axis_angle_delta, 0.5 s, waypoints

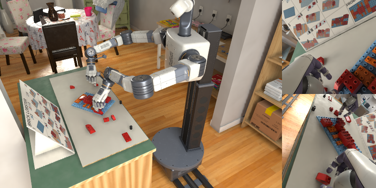R 609 -228 32, 0 0 -100, 9 100 0, 16, tips 15 24 125, 15 69 126, 6 43 74, -10 40 66, -21 39 60. L 596 108 60, -1 3 -100, -81 -58 -1, 14, tips 16 -27 124, 15 -67 125, 7 -44 71, -10 -40 62, -21 -40 56. Base. Camera 582 1146 888, -18 -79 -58, -97 23 -1

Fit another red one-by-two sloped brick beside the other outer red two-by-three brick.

right position: 0.0 0.0 0.1; gripper: 1.7; thumb: 0.0 0.0 0.0; index: 0.0 0.0 0.0; middle: 0.0 0.0 0.0; ring: 0.0 0.0 0.0; little: 0.0 0.0 0.0
left position: -1.3 1.1 0.5; rotation: -0.01 0.00 -1.00 43.3; gripper: 1.3; thumb: 0.0 0.0 0.0; index: 0.0 0.0 0.0; middle: 0.0 0.0 0.3; ring: 0.0 0.0 0.3; little: 0.0 0.0 0.3
base: 0.0 0.0 0.0
